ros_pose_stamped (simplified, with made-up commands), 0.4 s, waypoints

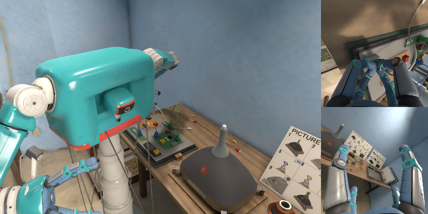R 439 -320 453, 53 84 -7, 85 -53 1, 126, tips 0 -73 123, 72 0 123, 0 72 123, -72 0 123. L -222 507 60, 49 -22 -84, 82 45 36, 3, tips 0 13 120, 6 0 117, 0 -3 116, -14 0 121. Base. Camera 742 -454 801, -59 65 -47, 74 67 0
right_pose: {position: {x: 0.4392, y: -0.3199, z: 0.4532}, orientation: {x: -0.639, y: -0.356, z: -0.598, w: 0.328}}
right_gripper: {position: 0.1261}
right_thumb: {thumb_x: 0.0000, thumb_y: -0.0726, thumb_z: 0.1232}
right_index: {index_x: 0.0724, index_y: 0.0000, index_z: 0.1233}
right_middle: {middle_x: 0.0000, middle_y: 0.0724, middle_z: 0.1233}
right_ring: {ring_x: -0.0724, ring_y: 0.0000, ring_z: 0.1233}
left_pose: {position: {x: -0.2218, y: 0.5067, z: 0.0600}, orientation: {x: 0.524, y: 0.805, z: 0.041, w: 0.276}}
left_gripper: {position: 0.0030}
left_thumb: {thumb_x: 0.0000, thumb_y: 0.0133, thumb_z: 0.1203}
left_index: {index_x: 0.0057, index_y: 0.0000, index_z: 0.1165}
left_middle: {middle_x: 0.0000, middle_y: -0.0032, middle_z: 0.1159}
left_ring: {ring_x: -0.0141, ring_y: 0.0000, ring_z: 0.1215}
base: {forward: 0.0000, left: 0.0000, turn_left: 0.000}

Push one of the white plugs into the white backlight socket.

right_pose: {position: {x: 0.4387, y: -0.3187, z: 0.4541}, orientation: {x: -0.639, y: -0.356, z: -0.597, w: 0.328}}
left_pose: {position: {x: -0.2217, y: 0.5067, z: 0.0601}, orientation: {x: 0.524, y: 0.805, z: 0.041, w: 0.274}}
left_gripper: {position: 0.0000}
left_thumb: {thumb_x: 0.0000, thumb_y: -0.0146, thumb_z: 0.0975}
left_index: {index_x: -0.0231, index_y: 0.0000, index_z: 0.0879}
left_middle: {middle_x: 0.0000, middle_y: 0.0231, middle_z: 0.0883}
left_ring: {ring_x: 0.0250, ring_y: 0.0000, ring_z: 0.0825}
